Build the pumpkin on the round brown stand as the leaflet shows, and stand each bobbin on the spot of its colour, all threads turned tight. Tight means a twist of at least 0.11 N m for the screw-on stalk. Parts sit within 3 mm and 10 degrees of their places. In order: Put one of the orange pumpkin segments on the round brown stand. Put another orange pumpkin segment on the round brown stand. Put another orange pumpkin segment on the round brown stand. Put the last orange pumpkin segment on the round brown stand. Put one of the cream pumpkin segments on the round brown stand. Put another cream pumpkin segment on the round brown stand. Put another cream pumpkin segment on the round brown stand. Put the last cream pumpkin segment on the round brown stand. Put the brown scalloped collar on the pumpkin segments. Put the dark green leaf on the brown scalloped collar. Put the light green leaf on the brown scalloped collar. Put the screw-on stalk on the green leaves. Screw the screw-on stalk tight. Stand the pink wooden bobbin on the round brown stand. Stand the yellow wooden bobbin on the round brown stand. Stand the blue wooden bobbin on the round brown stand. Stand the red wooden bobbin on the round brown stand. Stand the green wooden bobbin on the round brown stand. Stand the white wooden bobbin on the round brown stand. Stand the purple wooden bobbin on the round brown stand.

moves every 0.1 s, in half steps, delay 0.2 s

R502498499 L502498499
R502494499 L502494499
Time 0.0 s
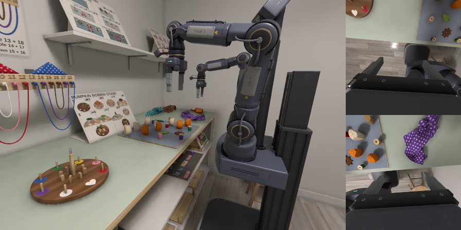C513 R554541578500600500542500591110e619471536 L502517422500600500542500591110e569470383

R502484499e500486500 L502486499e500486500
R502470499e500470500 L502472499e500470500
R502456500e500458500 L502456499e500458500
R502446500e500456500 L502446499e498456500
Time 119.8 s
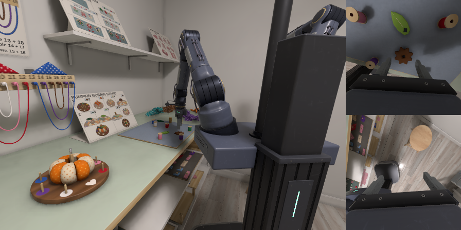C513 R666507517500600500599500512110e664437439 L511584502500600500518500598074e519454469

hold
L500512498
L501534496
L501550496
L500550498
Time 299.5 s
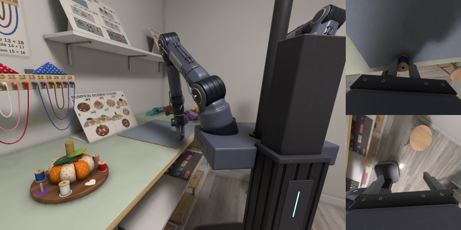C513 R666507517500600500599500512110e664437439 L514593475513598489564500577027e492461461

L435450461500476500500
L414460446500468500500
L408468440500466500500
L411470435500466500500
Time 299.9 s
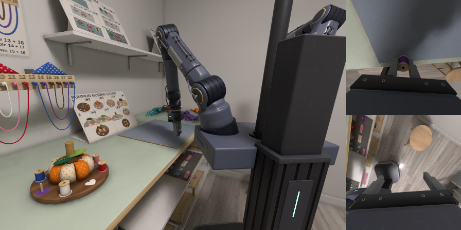C513 R666507516500600500599500512110e664437439 L506584471514599490556500583027e490454448

L416472430500466500500
L418472424500466500500
L421472419500466500500
L424472417500466502500
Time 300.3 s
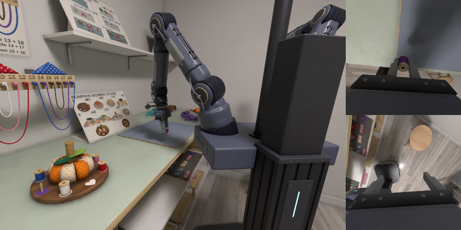C513 R666507516500600500599500512110e664437439 L488578459517598494534500594027e487449431

L425472418498466501500
L428472416498466500500
L428472414500466500500
L429472411500466500500
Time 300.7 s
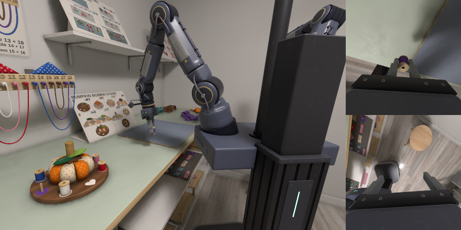C513 R666507516500600500599500512110e664437439 L472572442517599498511500599027e489445419

L429472411500466500500
L431472411500464500500
L431472411500464500500
L431472411498466500500
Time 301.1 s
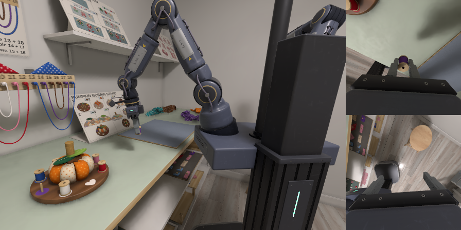C513 R666507516500600500599500512110e664437439 L457566425518598503486500599027e490444414

L433472413498466501500
L431472413500466502500e475520477
L431472411500466500500
L431472411500466500500
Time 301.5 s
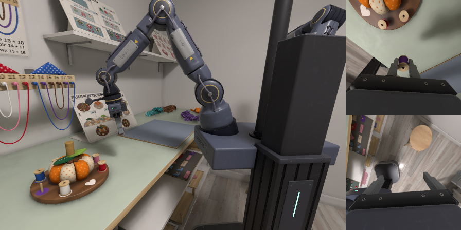C513 R666507516500600500599500512110e664437439 L443561407517598506462500593027e487446411

L433472413500466502500
L431472413500466502500
L431472411500466500500
L433474413500466500500
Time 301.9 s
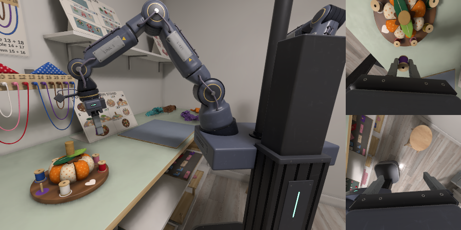C513 R666507516500600500599500512110e664437439 L429555389514598510441500581027e480452406

L432476409500464500500
L429488411500464502500
L429506411500466502500
L441536424500470502500
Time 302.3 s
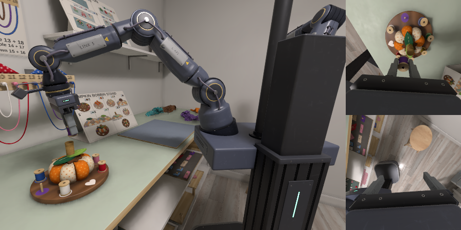C513 R666507516500600500599500512110e664437439 L414550371512598514423500564027e471463399

L455570441500474502500
L472594464500482502500
L485606484
L497600495
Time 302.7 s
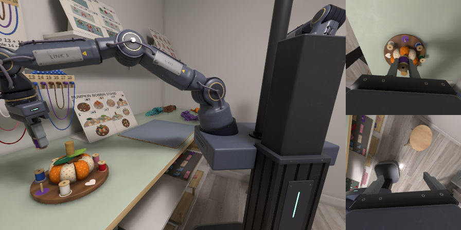C513 R666507516500600500599500512110e664437439 L402556356509598516411501545027e462483387

L500578500
L502550500
hold
L502504500
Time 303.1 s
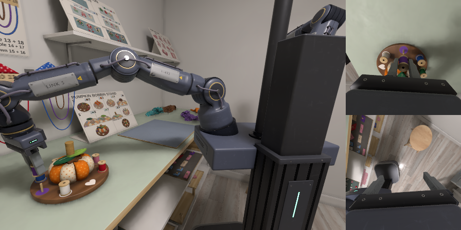C513 R666507516500600500599500512110e664437439 L400576353508598516409500542027e459495384

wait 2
L502498500
L502500500
L502510500
L504520499
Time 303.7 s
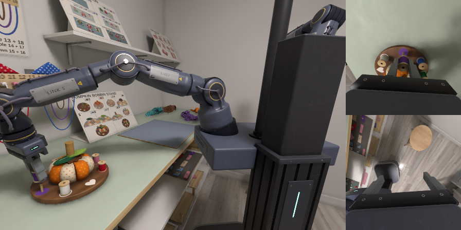C513 R666507516500600500599500512110e664437439 L400579354507598516409500542027e458496384

L504526499
L502524500
L502526500
L502526500
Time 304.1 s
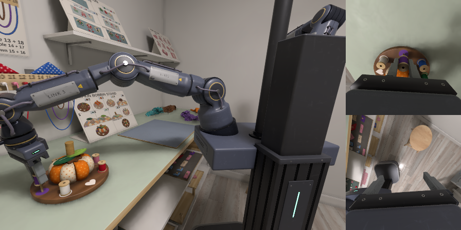C513 R666507516500600500599500512110e664437439 L400583354507598516409500542027e458498384

L502524500
L502520500
L500512500
hold
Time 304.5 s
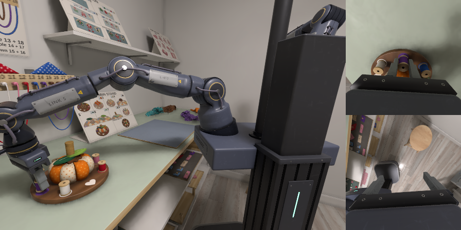C513 R666507516500600500599500512110e664437439 L400588354507598516409500542027e458502384

L502500499
hold
L502500499500500500514
hold
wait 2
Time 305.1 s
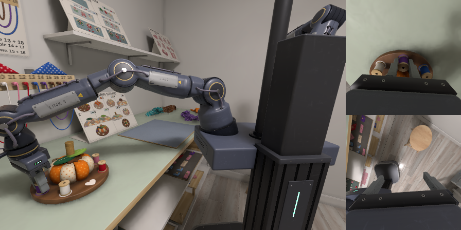C513 R666507516500600500599500512110e664437439 L400590354507598516409500542027e457503383

hold
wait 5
L501496502
hold
hold
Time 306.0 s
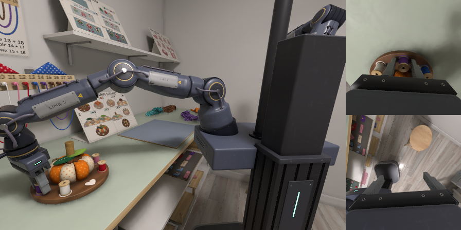C513 R666507516500600500599500512110e664437439 L400590354507598516409500542041e457503383

hold
L504466499
L504430501
L502398500
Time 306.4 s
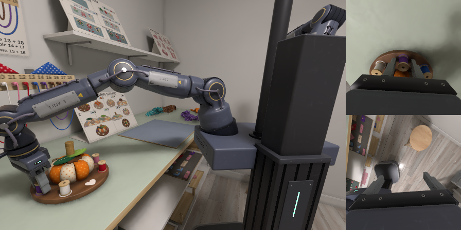C513 R666507516500600500599500512110e664437439 L400590354507598516409500542041e457503383

L507390504
L522388512498500500500
L542396523496500501500
L565418539495500503500
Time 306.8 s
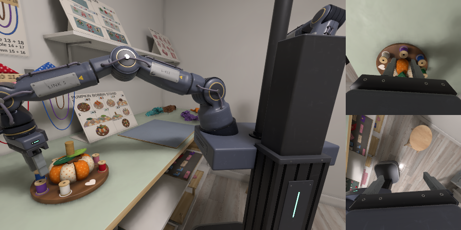C513 R666507516500600500599500512110e664437439 L401572354507599516409500542041e459491385

L585448550493500502500
L595478558493500502500
L601494560493500502500
L603506560493500502500
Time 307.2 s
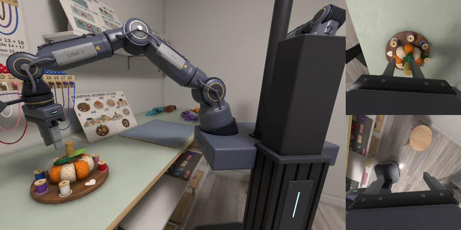C513 R666507516500600500599500512110e664437439 L412556361505599512409500542041e468467396

L603510560493500502500
L603510560494500501500
L603510560494500501500
L599510557493500502500
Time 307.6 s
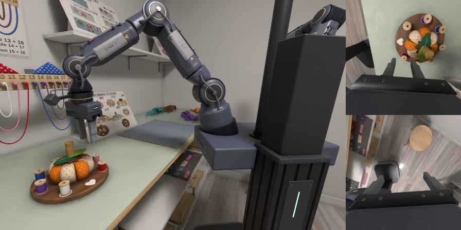C513 R666507516500600500599500512110e664437439 L433556374502600507409499542041e482450405

L593512556493500502500
L581510547496500501500
L561506536496500501500
L533502518
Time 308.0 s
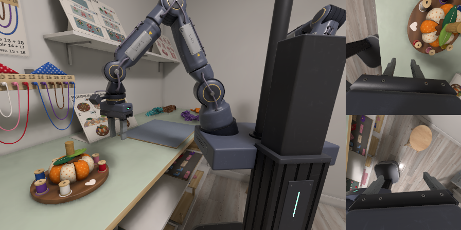C513 R666507516500600500599500512110e664437439 L453558386500600502409499542041e497440409

hold
hold
L500500498
hold
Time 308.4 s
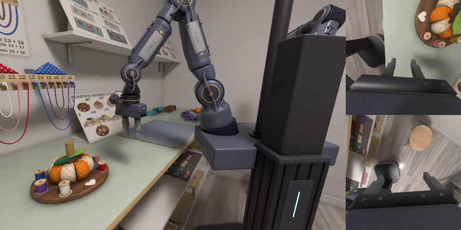C513 R666507516500600500599500512110e664437439 L461559391499600500409500542041e503437409

hold
hold
hold
hold
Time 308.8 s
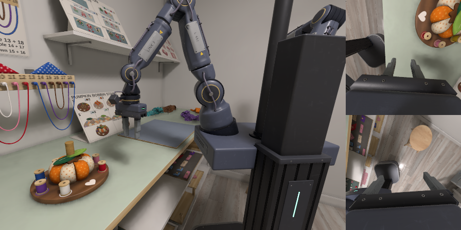C513 R666507516500600500599500512110e664437439 L461559391500600500409500542041e503437409

hold
hold
hold
hold
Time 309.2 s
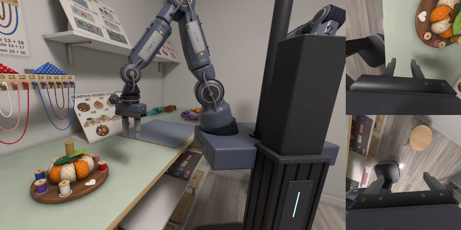C513 R666507516500600500599500512110e664437439 L461559391500600500409500542041e503437409

done
